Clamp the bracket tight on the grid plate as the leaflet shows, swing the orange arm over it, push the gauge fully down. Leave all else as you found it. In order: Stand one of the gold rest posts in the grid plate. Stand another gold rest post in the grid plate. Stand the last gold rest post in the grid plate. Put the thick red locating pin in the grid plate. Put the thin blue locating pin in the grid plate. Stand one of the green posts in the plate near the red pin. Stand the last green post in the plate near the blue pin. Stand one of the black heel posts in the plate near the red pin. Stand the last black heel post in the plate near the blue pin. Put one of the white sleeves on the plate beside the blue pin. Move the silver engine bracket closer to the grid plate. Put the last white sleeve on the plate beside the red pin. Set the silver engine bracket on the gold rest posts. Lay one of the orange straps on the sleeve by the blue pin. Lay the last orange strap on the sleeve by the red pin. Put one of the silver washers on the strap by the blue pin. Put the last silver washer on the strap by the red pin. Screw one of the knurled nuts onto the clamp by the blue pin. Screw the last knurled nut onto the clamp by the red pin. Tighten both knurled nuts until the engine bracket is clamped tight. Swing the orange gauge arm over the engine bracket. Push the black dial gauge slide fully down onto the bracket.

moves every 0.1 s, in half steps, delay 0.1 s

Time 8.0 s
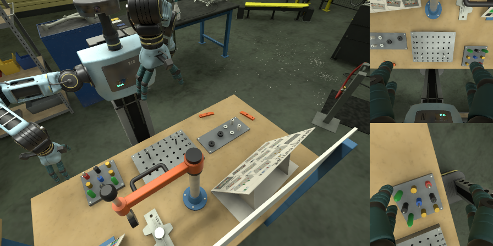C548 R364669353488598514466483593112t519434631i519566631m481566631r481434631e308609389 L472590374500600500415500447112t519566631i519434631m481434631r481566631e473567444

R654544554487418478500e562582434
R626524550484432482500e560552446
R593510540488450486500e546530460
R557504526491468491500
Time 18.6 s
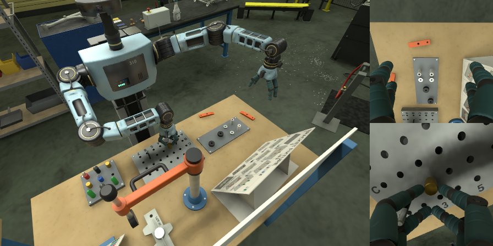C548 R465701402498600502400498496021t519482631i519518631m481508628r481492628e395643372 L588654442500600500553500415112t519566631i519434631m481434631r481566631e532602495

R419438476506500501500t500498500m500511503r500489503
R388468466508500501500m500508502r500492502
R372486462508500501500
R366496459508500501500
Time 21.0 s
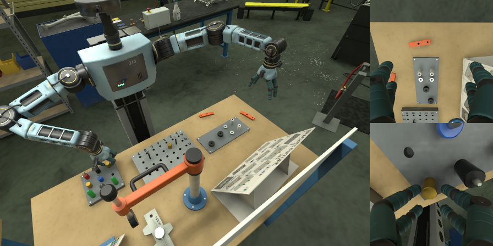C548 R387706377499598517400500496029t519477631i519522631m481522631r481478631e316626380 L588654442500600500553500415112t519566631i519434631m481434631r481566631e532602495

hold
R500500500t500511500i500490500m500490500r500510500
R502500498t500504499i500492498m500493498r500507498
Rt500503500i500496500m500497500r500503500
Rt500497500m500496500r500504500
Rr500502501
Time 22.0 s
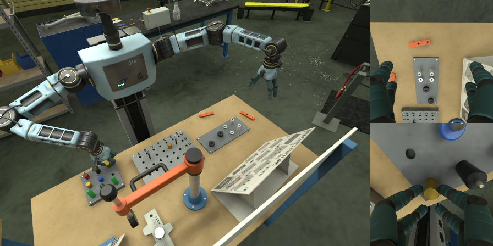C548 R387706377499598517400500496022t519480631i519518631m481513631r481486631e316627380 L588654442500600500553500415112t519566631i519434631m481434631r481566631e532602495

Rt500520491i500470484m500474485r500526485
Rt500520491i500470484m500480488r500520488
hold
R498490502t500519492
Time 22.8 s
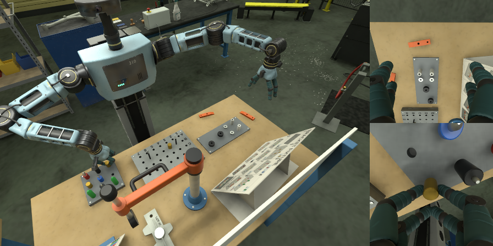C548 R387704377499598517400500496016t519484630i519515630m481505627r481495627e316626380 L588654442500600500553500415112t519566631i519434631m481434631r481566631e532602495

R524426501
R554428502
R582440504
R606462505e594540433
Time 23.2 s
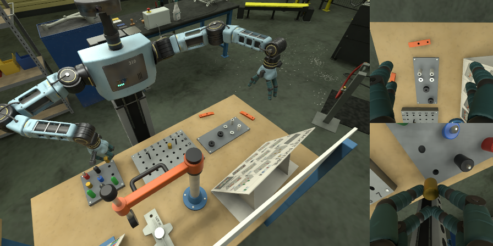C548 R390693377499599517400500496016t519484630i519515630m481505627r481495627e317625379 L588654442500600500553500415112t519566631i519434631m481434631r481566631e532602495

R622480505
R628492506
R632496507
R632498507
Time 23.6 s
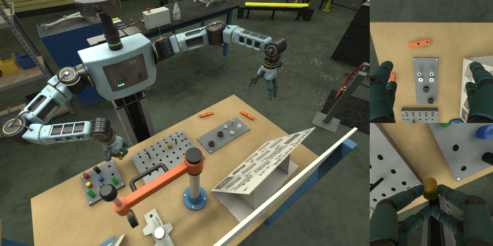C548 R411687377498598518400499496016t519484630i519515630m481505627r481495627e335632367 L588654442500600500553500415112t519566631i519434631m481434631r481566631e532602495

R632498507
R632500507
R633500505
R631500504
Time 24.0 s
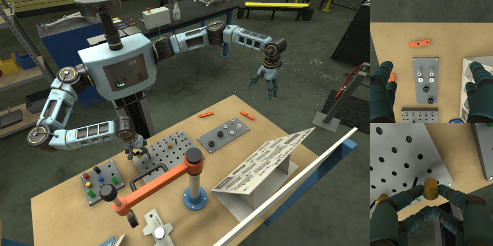C548 R434687378498598518400499496016t519484630i519515630m481505627r481495627e358637362 L588654442500600500553500415112t519566631i519434631m481434631r481566631e532602495

R629502504
R619516505
R604532505
R576550503
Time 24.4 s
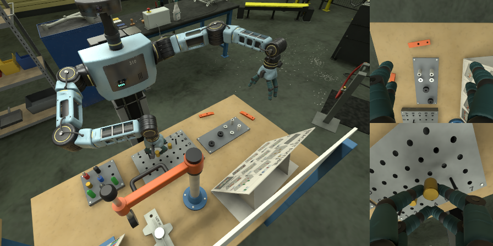C548 R456687379498598518400498496016t519484630i519515630m481505627r481495627e381638364 L588654442500600500553500415112t519566631i519434631m481434631r481566631e532602495

R548560501
R522558499
R508548497
R498532498
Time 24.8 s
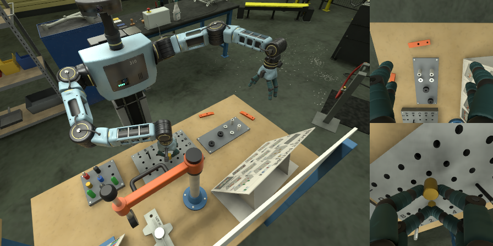C548 R467696379498598518400499496016t519484630i519515630m481505627r481495627e391640368 L588654442500600500553500415112t519566631i519434631m481434631r481566631e532602495

hold
hold
hold
hold
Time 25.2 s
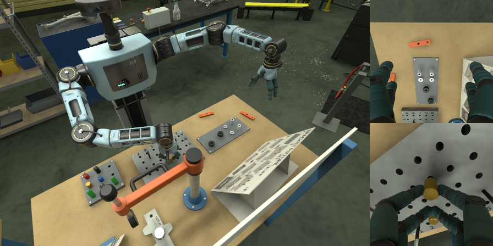C548 R467700379499598518400499496016t519484630i519515630m481505627r481495627e391642369 L588654442500600500553500415112t519566631i519434631m481434631r481566631e532602495

R498498502498500500500
R498500502496500499500
R500502502496500501500
R498506502
R498510502
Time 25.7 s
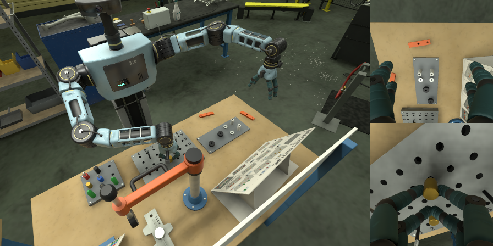C548 R467701379499599516400499496016t519484630i519515630m481505627r481495627e391642369 L588654442500600500553500415112t519566631i519434631m481434631r481566631e532602495

R498512502
R498514502
R496514501
R496514501i500470482
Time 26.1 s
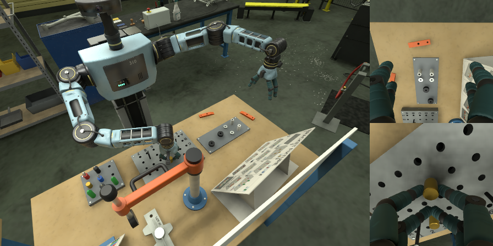C548 R468703379498599516400499496015t519484630i519515630m481505627r481495627e392642370 L588654442500600500553500415112t519566631i519434631m481434631r481566631e532602495

R498512500
R498508500
hold
hold
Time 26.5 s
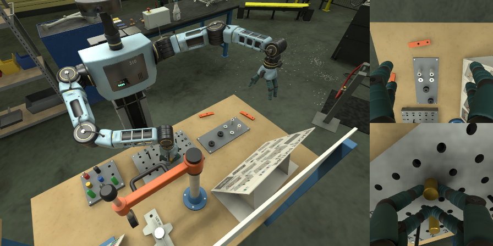C548 R468705379498599515400499496015t519484630i519515630m481505627r481495627e392643370 L588654442500600500553500415112t519566631i519434631m481434631r481566631e532602495

hold
Rt500514495i500477489m500485492r500515492
R498496500t500505499i500492497m500495498r500505498
R498476500t500499500i500501500m500501500r500499500
R498450502t500497500i500503500m500503500r500497500
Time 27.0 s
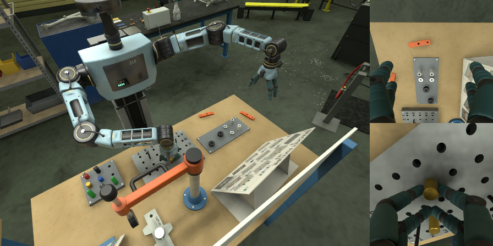C548 R468705379498599515400499496016t519483630i519515630m481506627r481494627e392643370 L588654442500600500553500415112t519566631i519434631m481434631r481566631e532602495

R496416501t500496500i500504500m500504500r500496500
R490394501
R461400490502494500500i500503500m500508501r500492501
R428422480504490501500i500503500m500510502r500490502
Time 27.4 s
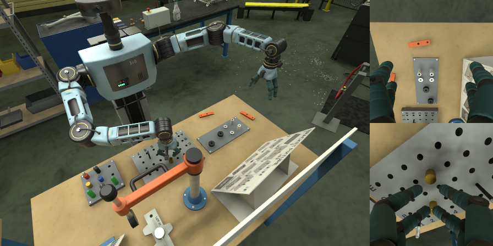C548 R467691379499599515400499496025t519479630i519520631m481509627r481490628e391639368 L588654442500600500553500415112t519566631i519434631m481434631r481566631e532602495

R397454469506484503500t500499501m500510503r500490503
R378478464508482503500m500508503r500492503
R368492461510480503500r500495502
R366498461510480503500m500503501r500497501
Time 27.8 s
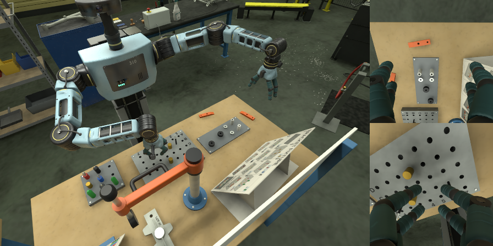C548 R451683374497598518401499487028t519478631i519522631m481520630r481480631e378635363 L588654442500600500553500415112t519566631i519434631m481434631r481566631e532602495

R366500461509480505500m500502500r500498500
R366502461507480505500
R366502461507480505500m500501500
R364502460508478503500
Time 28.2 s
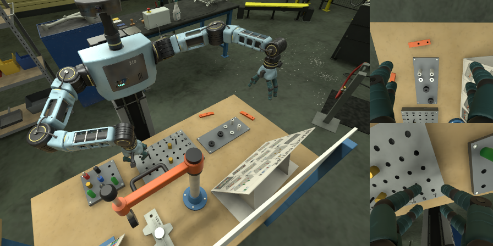C548 R432683368494598521403499478028t519478631i519522631m481522631r481478631e358634361 L588654442500600500553500415112t519566631i519434631m481434631r481566631e532602495

R364500462510478503500
R364500462510478503500
R364500460508480503500
R364502460508480503500
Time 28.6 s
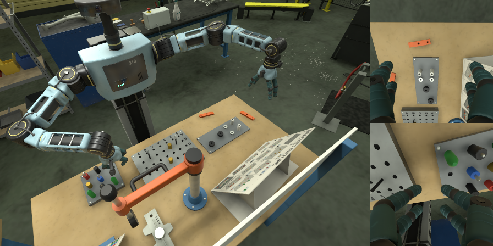C548 R407683361490596525407499464028t519478631i519522631m481522631r481478631e340631365 L588654442500600500553500415112t519566631i519434631m481434631r481566631e532602495

R366500461508480503500
R366502461507480505500
R368506463507478505500
R376516464508480503500
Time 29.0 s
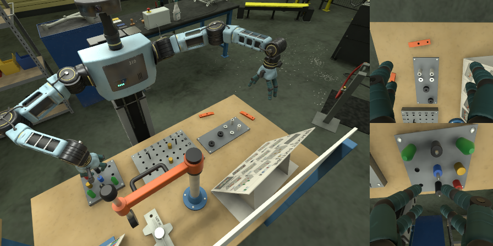C548 R384683354486595527411500454028t519478631i519522631m481522631r481478631e325626372 L588654442500600500553500415112t519566631i519434631m481434631r481566631e532602495

R407546475506484503500
R441576486
R475590494
R490586499
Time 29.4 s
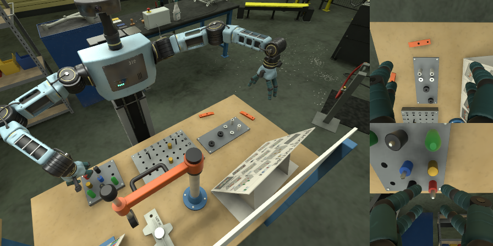C548 R370692350482594529415501447028t519478631i519522631m481522631r481478631e318624377 L588654442500600500553500415112t519566631i519434631m481434631r481566631e532602495

R498568500
R498552502
R499530504
R498514502
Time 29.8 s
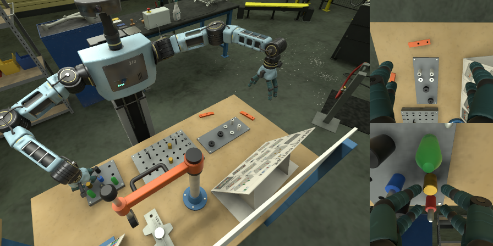C548 R369703350482594529416500446028t519478631i519522631m481522631r481478631e320628377 L588654442500600500553500415112t519566631i519434631m481434631r481566631e532602495

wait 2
R500500502
hold
Rt500505500i500490500m500490500r500510500
R502500502
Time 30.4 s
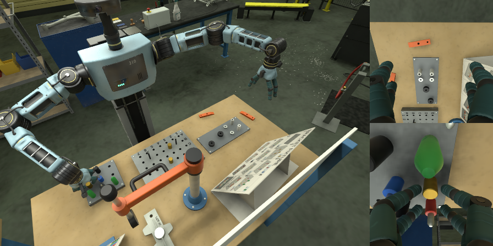C548 R369704350482594529416500446028t519478631i519522631m481522631r481478631e320628376 L588654442500600500553500415112t519566631i519434631m481434631r481566631e532602495

Rt500505500i500494500m500495500r500505500
Rt500501500i500501500m500495500r500505500
Rt500508497i500489496m500490496r500510496
Rt500516494i500476489m500479490r500521490
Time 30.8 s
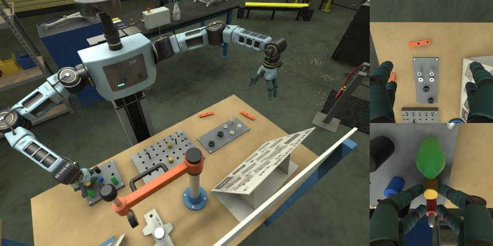C548 R370704350482594529416500446020t519482632i519517631m481515631r481485631e320628376 L588654442500600500553500415112t519566631i519434631m481434631r481566631e532602495

Rt500521490i500468482m500473483r500527483
Rm500479487r500521487
Rt500521490i500468482m500480487r500521487
Rt500520491m500480488r500520488
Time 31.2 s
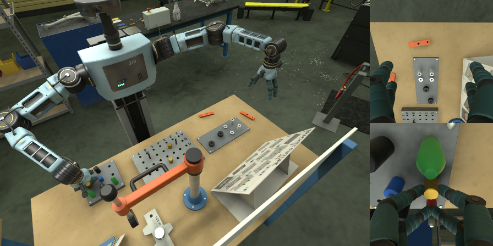C548 R370705350482594529416500446015t519484630i519515631m481505627r481495627e320628376 L588654442500600500553500415112t519566631i519434631m481434631r481566631e532602495

R500494500
R500484500
R500470500
R498456502
R498438502
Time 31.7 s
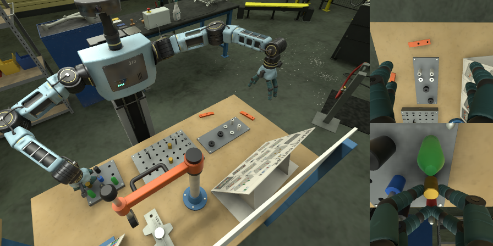C548 R370703350482594529416500446015t519484630i519515631m481505627r481495627e320628376 L588654442500600500553500415112t519566631i519434631m481434631r481566631e532602495

R498422502
R502404502
R505390505
R524396516500508500500
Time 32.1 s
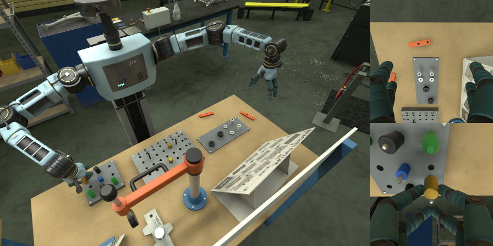C548 R370691350482594528416500446015t519484630i519515631m481505627r481495627e318624378 L588654442500600500553500415112t519566631i519434631m481434631r481566631e532602495

R552422530502522500500
R583454544502534500500e534504471
R606478553502542500500
R617492559502544500500
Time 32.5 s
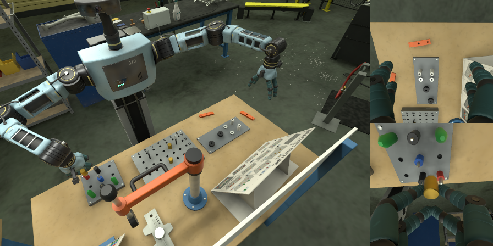C548 R377676353485594530411500455015t519484630i519515631m481505627r481495627e320623376 L588654442500600500553500415112t519566631i519434631m481434631r481566631e532602495

R618498563502546500500
R620500566502546498500
R620498564500548498500
R620498564500548498500
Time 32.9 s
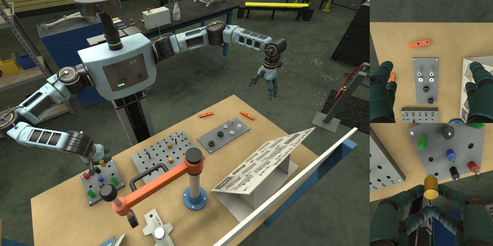C548 R397675363492594533402499479015t519484630i519515631m481505627r481495627e329626370 L588654442500600500553500415112t519566631i519434631m481434631r481566631e532602495

R620498564500548498500e577520469
R620500564500548498500e581518471
R622500564500546498500e587516474
R622500564500546498500
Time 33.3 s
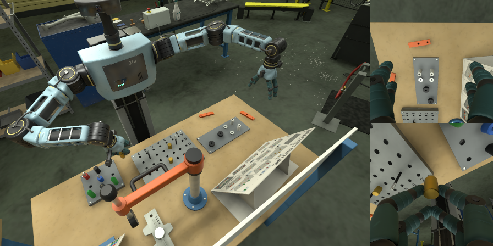C548 R418675374502594534400499507015t519484630i519515631m481505627r481495627e341630364 L588654442500600500553500415112t519566631i519434631m481434631r481566631e532602495

R622498566500546498500
R615506561500546498500
R605518557501544496500
R581544544501534496500
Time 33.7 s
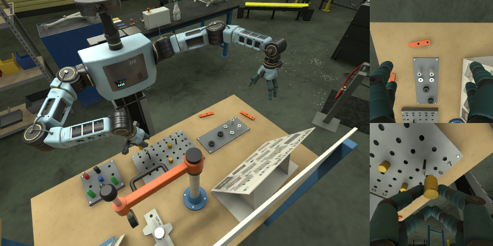C548 R439676384510594532405499532015t519484630i519515631m481505627r481495627e357633361 L588654442500600500553500415112t519566631i519434631m481434631r481566631e532602495

R549574527
R520592513
R505594505
R500580502498502498500
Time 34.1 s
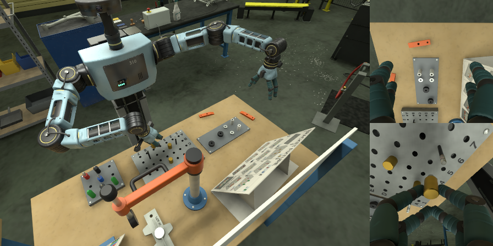C548 R450686390515594531411499546015t519484630i519515631m481505627r481495627e366638362 L588654442500600500553500415112t519566631i519434631m481434631r481566631e532602495

R498564502
R496544501
R496524499
hold
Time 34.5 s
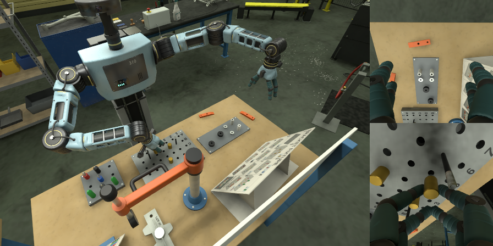C548 R450698390516594530411500546015t519484630i519515631m481505627r481495627e365643364 L588654442500600500553500415112t519566631i519434631m481434631r481566631e532602495

hold
hold
hold
R498500502500500502500
R499502504497500504500
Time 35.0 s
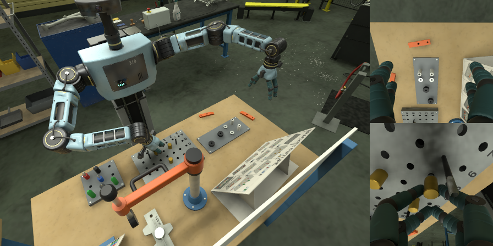C548 R450699390516594530412500547015t519484630i519515631m481505627r481495627e365643364 L588654442500600500553500415112t519566631i519434631m481434631r481566631e532602495

R501506504497500504500
R499508504
R498512502500500502500
R498512502
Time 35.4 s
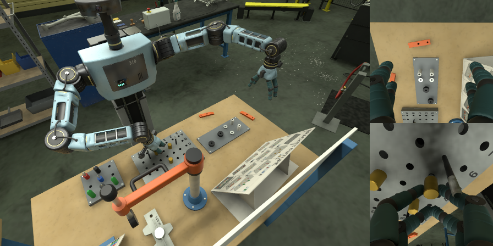C548 R451700390514595529411499547015t519484630i519515631m481505627r481495627e367644364 L588654442500600500553500415112t519566631i519434631m481434631r481566631e532602495

R498512500t500519492i500467481
R498512500
R496514501
R496512501
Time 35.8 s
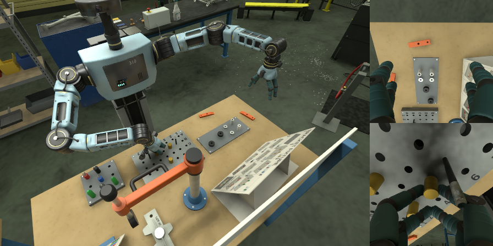C548 R451702390514595529412498547015t519484630i519515631m481505627r481495627e367645365 L588654442500600500553500415112t519566631i519434631m481434631r481566631e532602495

R498508502
R498504500
hold
hold
